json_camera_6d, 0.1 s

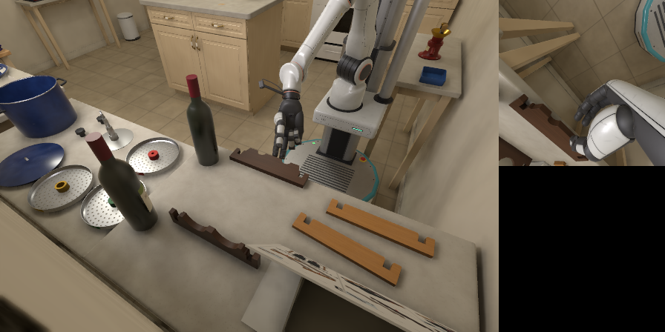R 105 -62 869, -19 77 -61, 7 63 78, 31, tips 21 40 177, 34 92 178, 9 93 178, -14 57 94, -31 55 85. Base. Camera 595, -3 -70 -72
{"arm": {"position": [0.105, -0.062, 0.869], "rotation": [-0.980, -0.102, 0.171, 0.071, 0.626, 0.776], "gripper": 0.031, "thumb": [0.021, 0.040, 0.177], "index": [0.034, 0.092, 0.178], "middle": [0.009, 0.093, 0.178], "ring": [-0.014, 0.057, 0.094], "little": [-0.031, 0.055, 0.085]}, "base": [0.000, 0.000, 0.000]}

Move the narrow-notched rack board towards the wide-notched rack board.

{"arm": {"position": [0.090, -0.058, 0.866], "rotation": [-0.983, -0.106, 0.153, 0.037, 0.691, 0.722], "gripper": 0.031, "thumb": [0.021, 0.040, 0.177], "index": [0.033, 0.092, 0.179], "middle": [0.009, 0.093, 0.178], "ring": [-0.014, 0.057, 0.094], "little": [-0.030, 0.055, 0.085]}, "base": [0.000, 0.000, 0.000]}
